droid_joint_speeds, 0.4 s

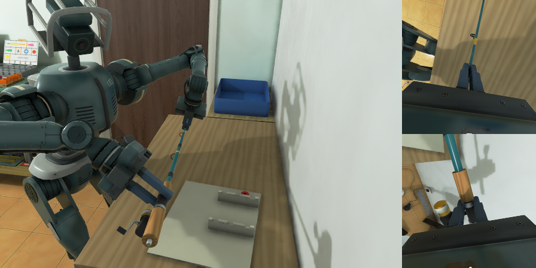R joints 126 61 -120 103 -103 38 -70, 607 -278 298, 80 22 -56, 44 42 79, 21. L joints 117 60 -113 123 -66 101 -5, 304 268 176, -33 14 -93, 87 44 -24, 5. Torso joints 332. Base. Camera 932 -688 699, -45 78 -44, 86 51 3

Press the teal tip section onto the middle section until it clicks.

[0.00, -0.01, 0.01, 0.08, -0.10, 0.03, 0.13, 1.00, -0.02, -0.08, 0.03, -0.05, 0.04, -0.03, 0.02, 1.00, 0.000, 0.000, 0.000, 0.000]
